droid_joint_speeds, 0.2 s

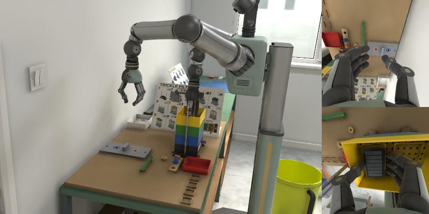R joints 115 -11 -110 119 -49 4 -52, 290 140 210, 1 18 -98, 1 -98 -18, 53, tips 0 -36 145, 23 34 146, 0 35 147, -23 34 147. L joints 132 52 -131 100 -80 22 -49, 521 376 331, 1 0 -100, 100 1 1, 30, tips 0 25 145, 23 -23 147, 0 -23 147, -23 -23 146. Torso joints 773. Base. Camera 1 1704 739, 26 -92 -29, -96 -29 4

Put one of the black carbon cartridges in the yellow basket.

[0.04, 0.02, 0.05, 0.03, -0.02, 0.04, 0.02, 0.56, 0.000, 0.000, 0.000, 0.000, 0.000, 0.000, 0.000, 0.000, 0.000, 0.000, 0.000, 0.000, 0.00, 0.00, 0.00, 0.00, 0.00, 0.00, 0.00, 0.76, 0.000, 0.000, 0.000, 0.000, 0.000, 0.000, 0.000, 0.000, 0.000, 0.000, 0.000, 0.000, 0.000, 0.000, 0.000, 0.00]
